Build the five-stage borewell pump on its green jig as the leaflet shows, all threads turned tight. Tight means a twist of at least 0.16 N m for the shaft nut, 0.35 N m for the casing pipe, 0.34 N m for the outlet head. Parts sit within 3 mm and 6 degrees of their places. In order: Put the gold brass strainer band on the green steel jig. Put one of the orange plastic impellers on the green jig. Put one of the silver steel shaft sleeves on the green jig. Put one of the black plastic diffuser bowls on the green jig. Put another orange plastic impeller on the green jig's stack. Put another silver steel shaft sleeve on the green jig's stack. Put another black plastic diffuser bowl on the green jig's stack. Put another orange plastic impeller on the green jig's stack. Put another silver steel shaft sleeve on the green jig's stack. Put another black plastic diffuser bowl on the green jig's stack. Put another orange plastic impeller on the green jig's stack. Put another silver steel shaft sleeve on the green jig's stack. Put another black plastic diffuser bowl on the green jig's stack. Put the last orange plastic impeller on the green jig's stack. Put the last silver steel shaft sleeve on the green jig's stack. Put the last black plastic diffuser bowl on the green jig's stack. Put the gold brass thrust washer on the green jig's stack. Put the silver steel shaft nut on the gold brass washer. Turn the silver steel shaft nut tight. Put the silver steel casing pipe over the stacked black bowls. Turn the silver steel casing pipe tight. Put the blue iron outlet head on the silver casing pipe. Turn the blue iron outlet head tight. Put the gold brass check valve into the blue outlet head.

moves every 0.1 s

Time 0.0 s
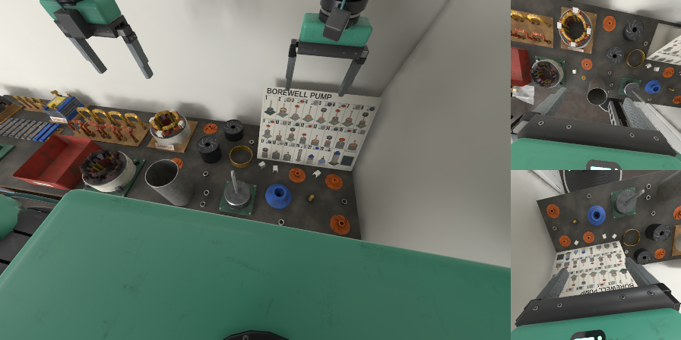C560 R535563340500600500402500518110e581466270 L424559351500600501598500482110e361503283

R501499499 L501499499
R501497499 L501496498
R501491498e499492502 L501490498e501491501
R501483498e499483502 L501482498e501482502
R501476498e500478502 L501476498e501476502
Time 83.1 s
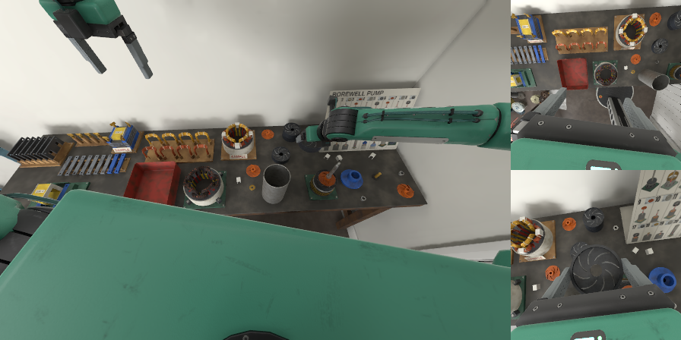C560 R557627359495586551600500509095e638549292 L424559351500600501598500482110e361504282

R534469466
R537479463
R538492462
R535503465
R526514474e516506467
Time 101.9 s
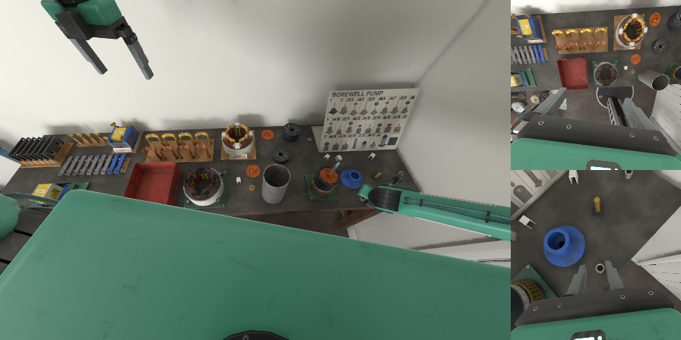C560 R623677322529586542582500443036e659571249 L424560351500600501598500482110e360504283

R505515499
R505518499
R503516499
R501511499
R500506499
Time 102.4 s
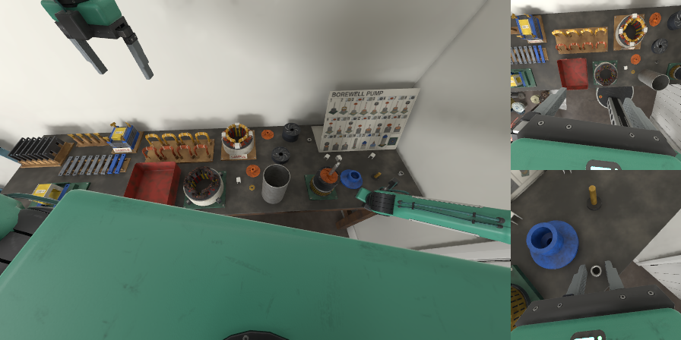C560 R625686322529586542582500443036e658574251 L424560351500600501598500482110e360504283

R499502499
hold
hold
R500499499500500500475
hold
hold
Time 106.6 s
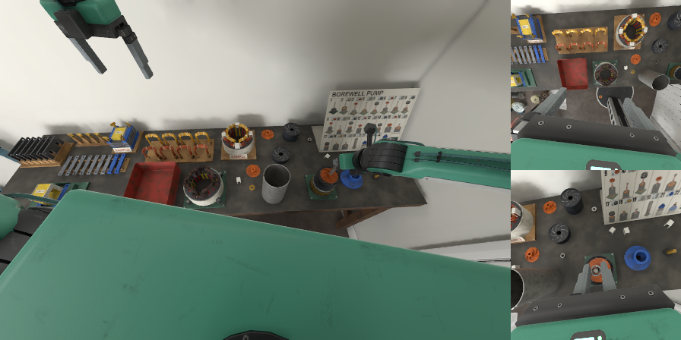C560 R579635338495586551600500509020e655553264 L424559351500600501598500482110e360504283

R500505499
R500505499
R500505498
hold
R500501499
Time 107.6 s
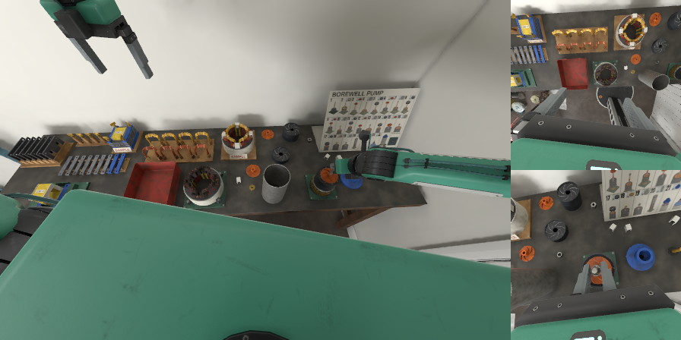C560 R579643338495586551600500509020e655557266 L424559351500600501598500482110e360504283

R500524499
R500521499
R500516499
R500511498
R501506498
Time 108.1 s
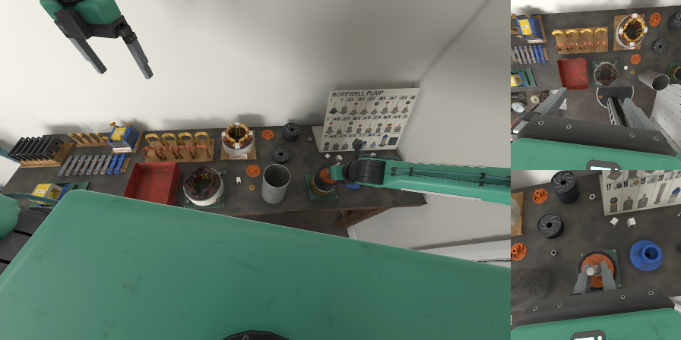C560 R579652337495586551600500509020e653563268 L424559351500600501598500482110e360504283

R500503499
hold
hold
hold
R500499499500500500500
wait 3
R500499499500500500511
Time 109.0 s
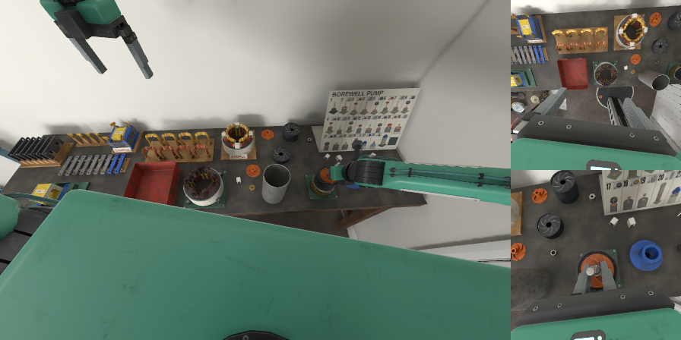C560 R579653338495586551600500509020e653563268 L424559351500600501598500482110e360504283

hold
hold
hold
R500494499500500500540
R500481499500500500540
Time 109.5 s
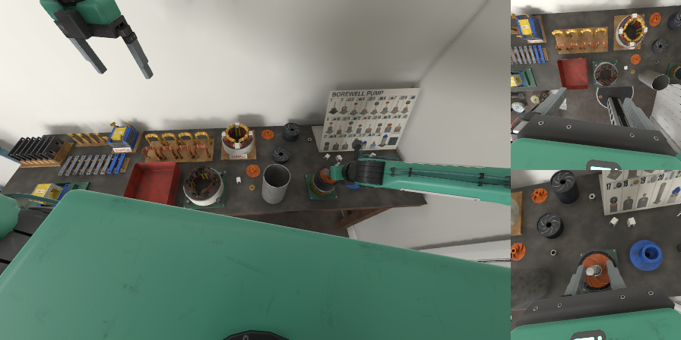C560 R579652337495586551600500509051e653563268 L424559351500600501598500482110e360504283

R500467500500499500540
R497455502500498500539
R491455508500497500500
R478472520500497500500
R469493531500497500500
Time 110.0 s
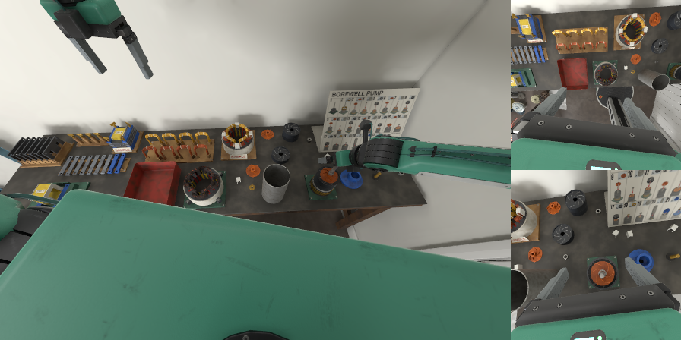C560 R574633342493586551599500513110e653553270 L424559351500600501598500482110e360504283

R464513535500497500500
R464525534500497500500e469511548
R465530532500496500500
R467528531501496500500
R466529531501497500500
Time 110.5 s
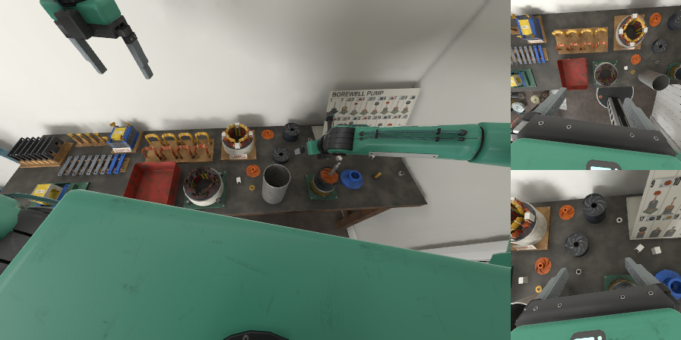C560 R556645360490586550598500519110e637559293 L424559351500600501598500482110e360504282

R466530532501497500500
R466531533500496500500
R468531531500497500500
R472531527501497500500
R477531522501497500500
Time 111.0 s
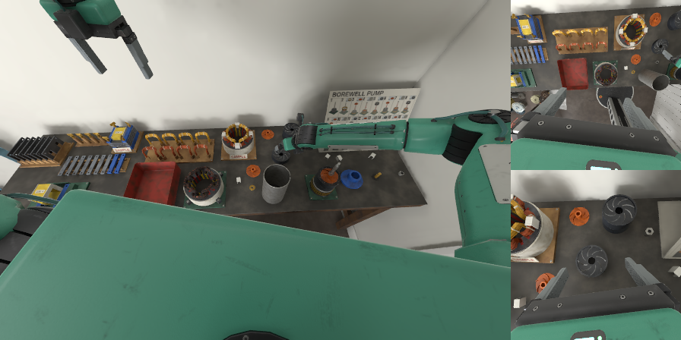C560 R539661377488586549597500524110e617571309 L424559351500600501598500482110e361504282

R486528515
R492524508501499501500
R497517502
R501509499
R502504498500500500500
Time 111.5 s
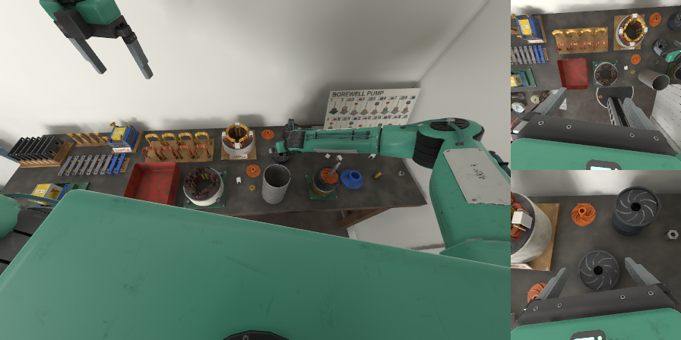C560 R534672382486586550596500526110e610578311 L424559351500600501598500482110e361504282

R501501499
hold
hold
hold
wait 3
R502499498
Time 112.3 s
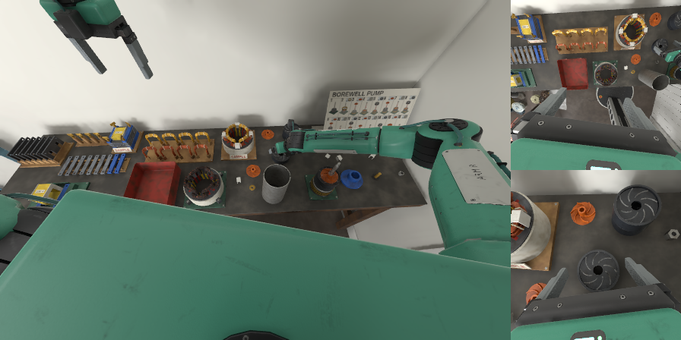C560 R534673382486586550596500526110e609579311 L424559351500600501598500482110e361504282

hold
hold
hold
R501509499
R501518499
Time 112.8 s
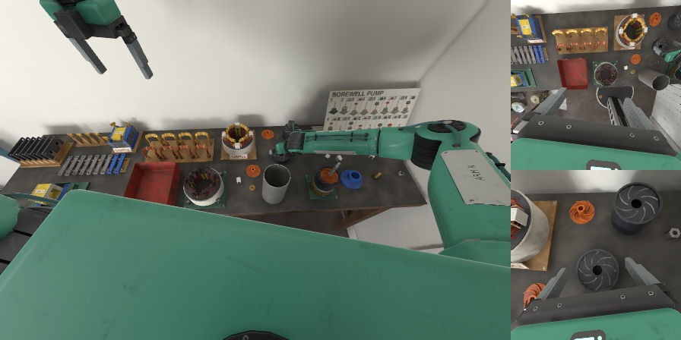C560 R534676382486586550596500526110e609579311 L424559351500600501598500482110e361504282

R501521498
R500518498
R501512499
R501507499
hold
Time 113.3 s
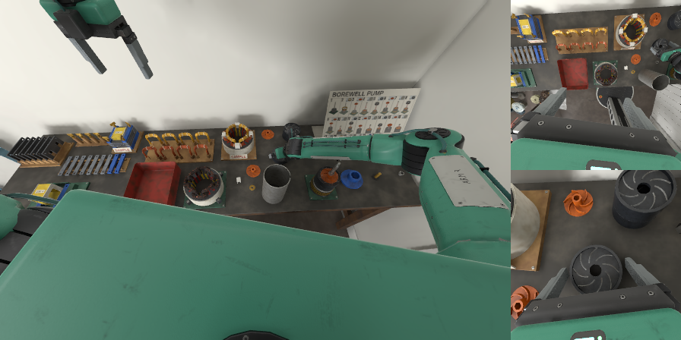C560 R535683382486586550597500526110e607585310 L424559351500600501598500482110e361504282

hold
R501499499500500500476
hold
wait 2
R500499498
hold
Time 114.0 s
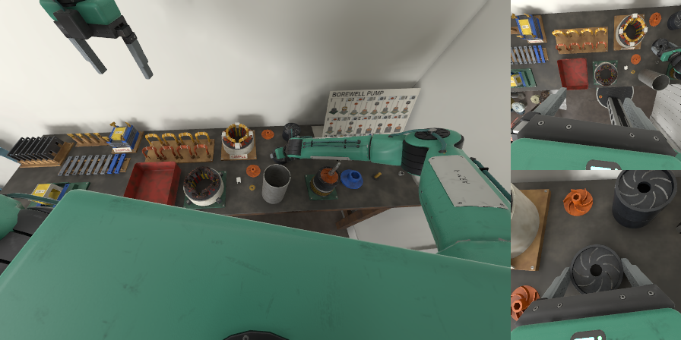C560 R534683381486586549597500526095e607585310 L424559351500600501598500482110e361504282

hold
hold
R501486499
R502471498
R507458494
R511454488
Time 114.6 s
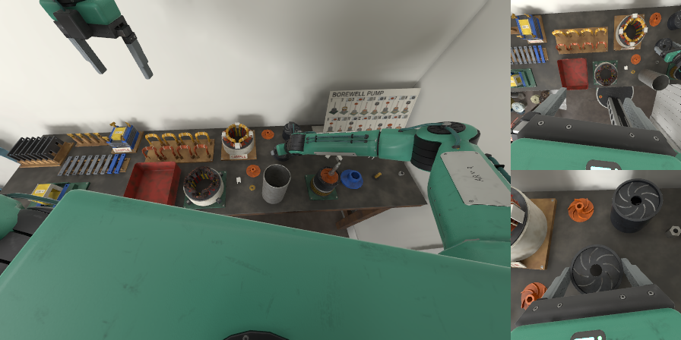C560 R535673380486586550596500526095e611579310 L424559351500600501598500482110e361504282

R517452483e525466493
R522455479
R526459474
R528463472
R529464471
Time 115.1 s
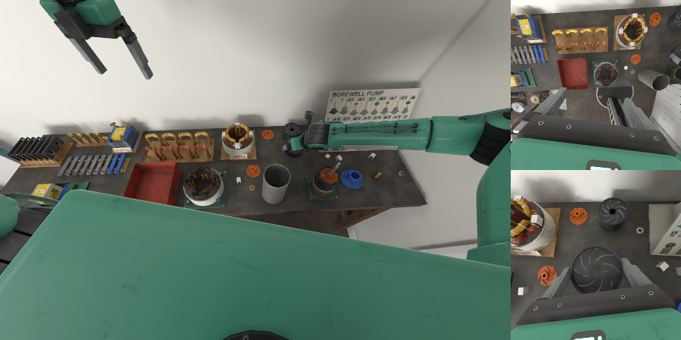C560 R545653371486586550596500526095e628563302 L424559351500600501598500482110e361504282

R530465470
R529466470500501500500
R529465470
R529465471
R530465471
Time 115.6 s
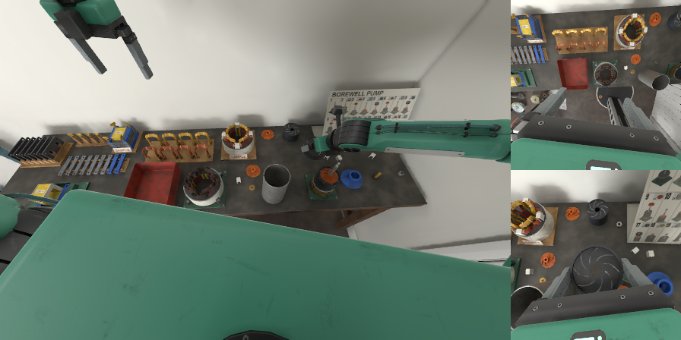C560 R560634356487585550597500526095e644551284 L424559351500600501598500482110e360504282

R530465470
R529468470
R529478471
R527492473
R518508481
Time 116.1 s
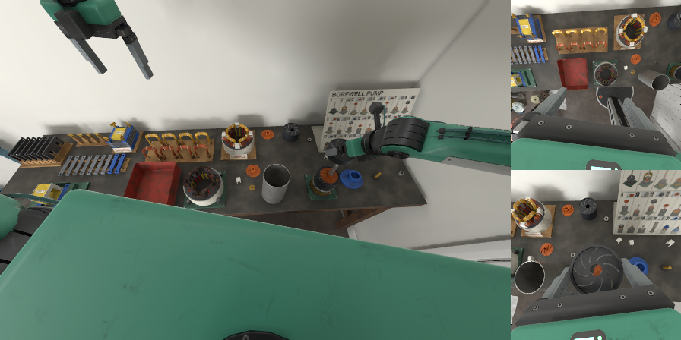C560 R576620339487586550597500526095e656546261 L424559351500600501598500482110e360504283

R509518491
R502518498
R500512499
R500505499
hold
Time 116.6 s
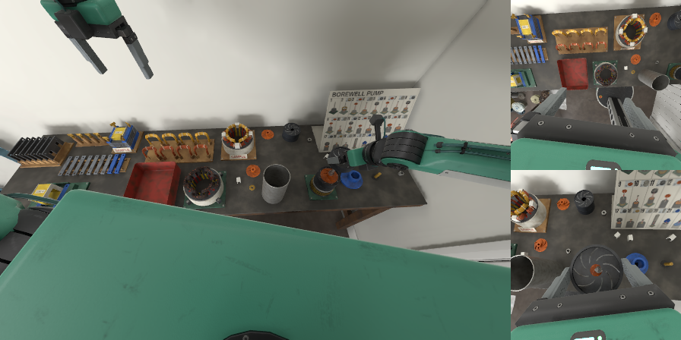C560 R579627337487586550597500526095e657549258 L424559351500600500598500482110e360504283

hold
hold
hold
hold
hold
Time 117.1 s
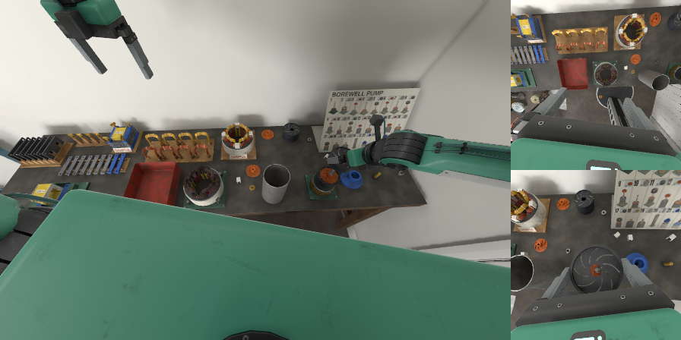C560 R579627337487586550597500526095e657550258 L424559351500600501598500482110e360504283

R499499499
hold
hold
hold
R499512499e498501507
R499526499
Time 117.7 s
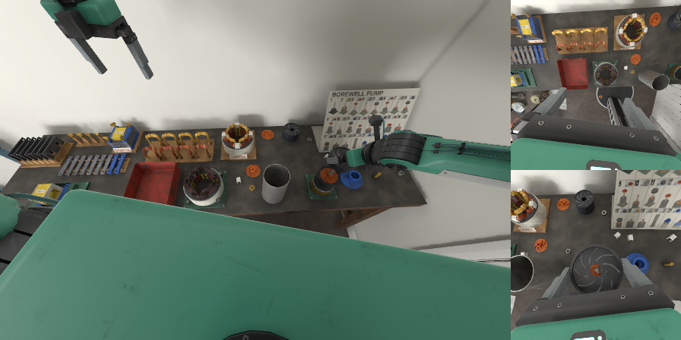C560 R578629337487586550597500525095e657550260 L424560351500600501598500482110e360504283

R499537499
R500539499
R500536499
R501530498
R500524498
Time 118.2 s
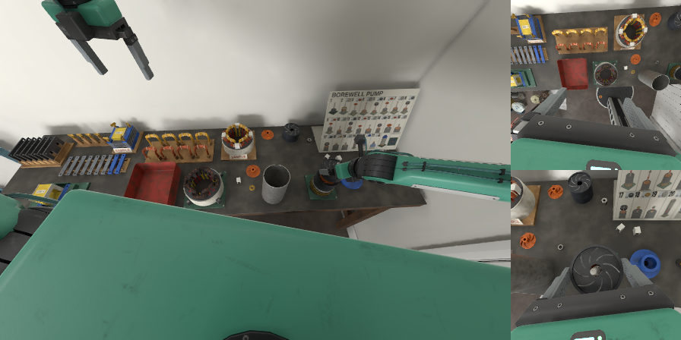C560 R578649337487586550597500526095e655559265 L424560351500600501598500482110e360504283

R500519498
R500512498
R500506499
R500502499
R500500499
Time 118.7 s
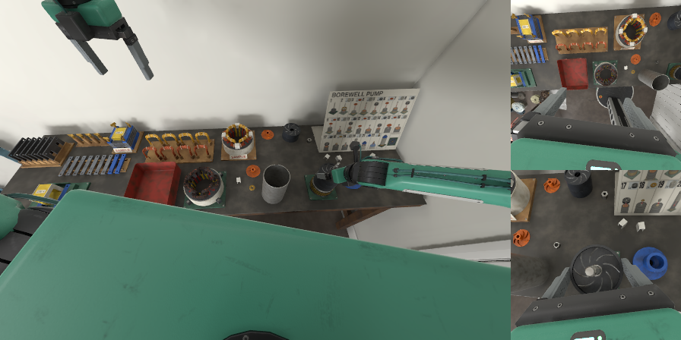C560 R578655337487586550597500525095e654563266 L424560351500600501598500482110e360504283

hold
hold
R500500499500500500511
hold
hold
hold
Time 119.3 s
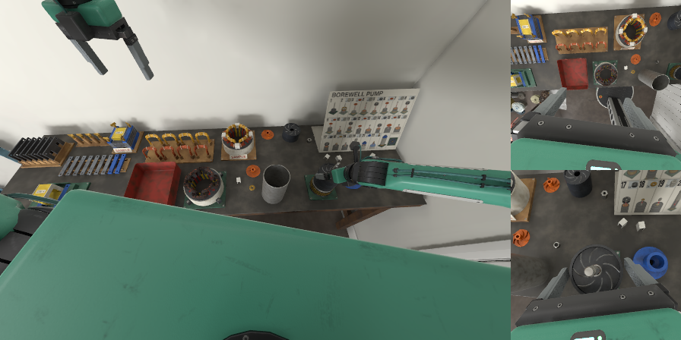C560 R578655337487586550597500525106e654563266 L424560351500600501598500482110e360504283

R500491499
R500478499
R500463500500504500500
R500452500500511500500
R497447500500516500500e498479505 Le502499502
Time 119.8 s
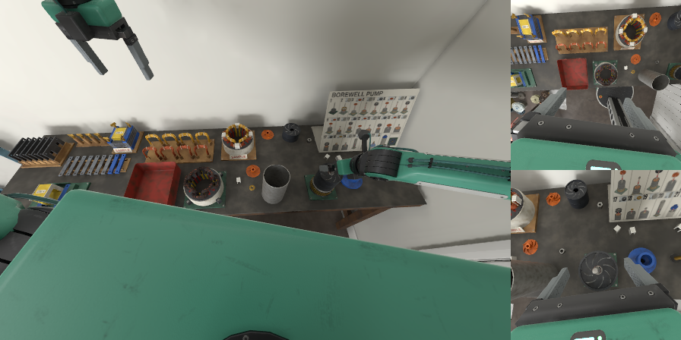C560 R578639338492586551599500515106e655557264 L424560351500600501598500482110e360504283

R490447502500518499500
R477457507500518499500
R463475511500518500500
R453494514500518500460
R450507514500518500460e448507569
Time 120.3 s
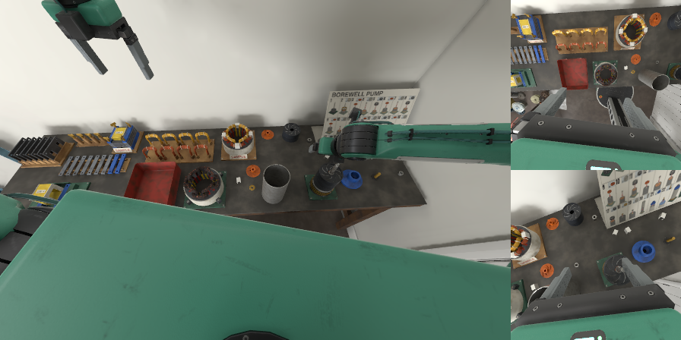C560 R561625343509586550598500482088e644551284 L424560351500600501598500482110e360504283

R451513513500518500460
R452514512501518500461
R451515512501518500500
R450514513501517500500
R452514513500517500500
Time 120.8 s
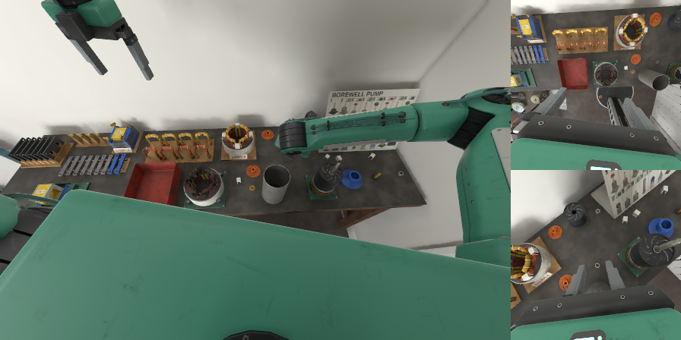C560 R535633350525586545588500452038e614560312 L424560351500600501598500482110e361504282

R452514513500517500500
R452515512501518500500
R452515512501518500500e438521517
R453519512501517500500e438521512
R456525512501517500500e440524506
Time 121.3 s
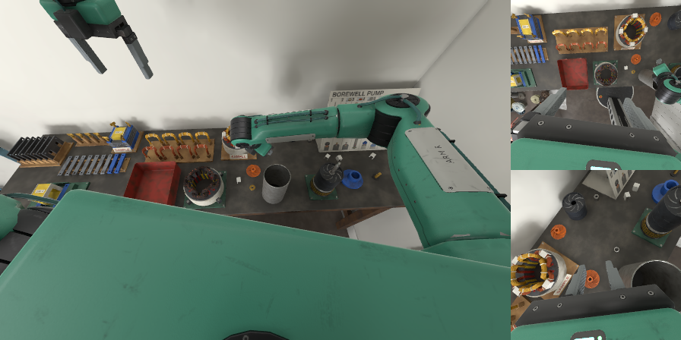C560 R512641357537586536569500428038e581571323 L424559351500600501598500482110e361504282

R465534508500517500500e446528500
R476543505500518500500
R486548503501517501500
R495549501501516501500
R501544499501514501500
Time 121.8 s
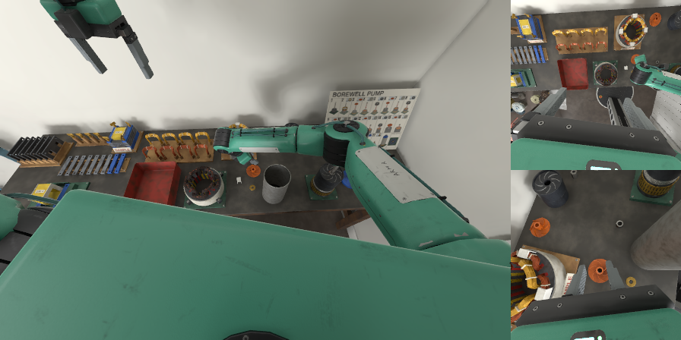C560 R500663360547586522543499410038e559588320 L425559351500600501598500482110e361503282

R502535499501510500500
R502525499501505500500
R501515499
R502508499
R501503499
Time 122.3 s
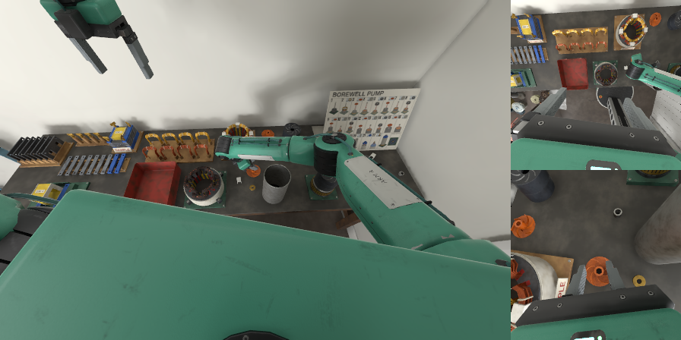C560 R501676360549586518534500406038e555596317 L425559351500600501598500482110e361503282

R501501499
hold
hold
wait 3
R502498498
hold
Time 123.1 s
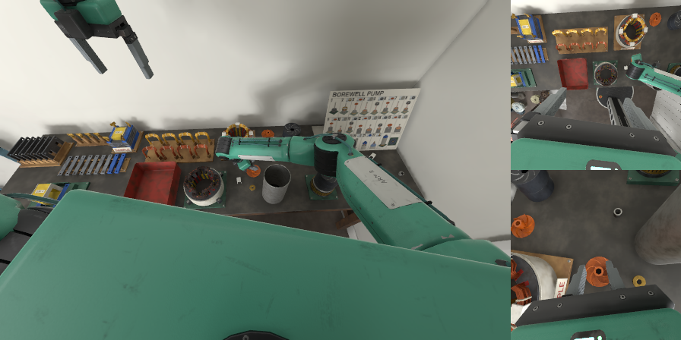C560 R501676359549586518534500406038e555596317 L425559351500600501598500482110e361503282

hold
hold
R501507498500505500500
R500515496500509500500
R500518495500508500500
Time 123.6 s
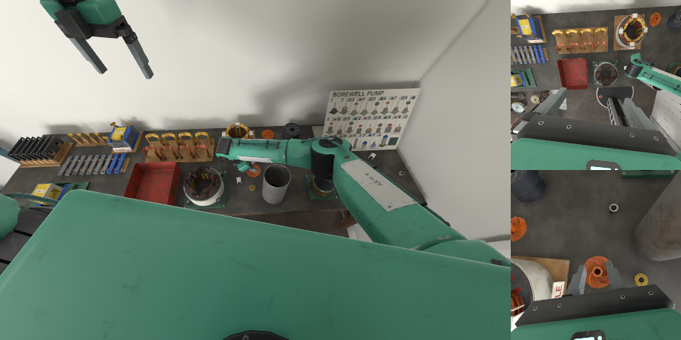C560 R501680359550586513527500404038e553598315 L425559351500600501598500482110e361503282

R500515497500505500500
R501510498
R501506499
hold
hold
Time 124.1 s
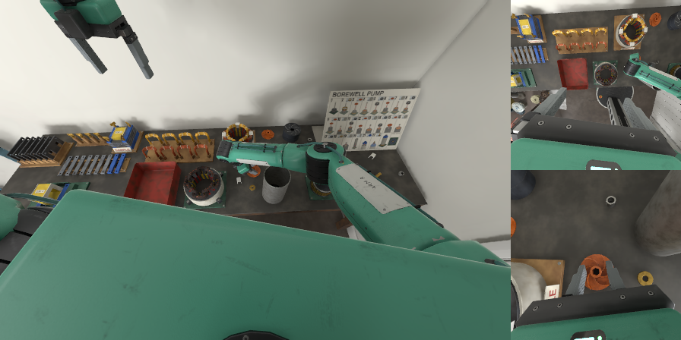C560 R501685358551585512524499403038e550601313 L425559351500600501598500482110e361503282

hold
R500499498500500501471
hold
hold
R501499499
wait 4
